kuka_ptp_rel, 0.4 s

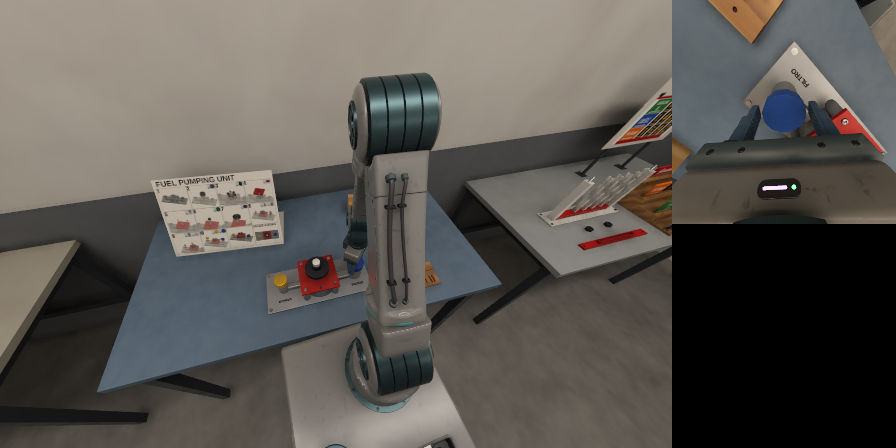R joints 5 24 -6 140 9 17 114, 376 -60 85, 0 0 -100, -72 69 0, 69. Torso joints 600. Base. Camera -2 127 759, 63 -19 -75, -29 -96 0

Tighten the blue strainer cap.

PTP_REL {A1 11.38, A2 0.11, A3 12.70, A4 0.03, A5 -18.20, A6 0.02, A7 -29.84}
